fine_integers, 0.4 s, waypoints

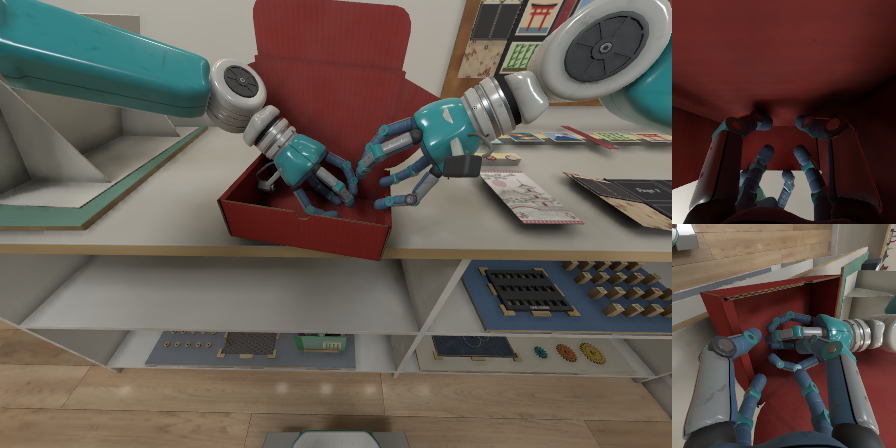R 442 -55 902, 21 73 -65, 80 25 54, 54, tips 0 -41 126, 26 0 123, 0 26 124, -40 0 126. L 474 -10 834, -13 -69 -71, 78 37 -50, 37, tips 0 26 123, 25 0 123, 0 -25 123, -25 0 123. Base. Head 0 42. Camera 160 0 1063, 74 0 -67, 0 -100 0
44222,-5500,90232,-13601,-23148,-11971,5370,0,-4112,12564,2587,0,12341,0,2598,12351,-3980,0,12604,47376,-1000,83437,12564,24045,-10752,3744,0,2571,12336,2545,0,12330,0,-2514,12294,-2543,0,12304,0,0,0,7,7318

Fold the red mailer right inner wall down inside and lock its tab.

42778,-9637,93609,-13804,-23137,-11887,0,0,-1358,11581,759,0,11130,0,768,11139,-753,0,11046,47629,-477,83666,12830,24574,-9799,5707,0,3728,12341,3700,0,12337,0,-3700,12302,-3698,0,12311,-6,-2,2,6,7310
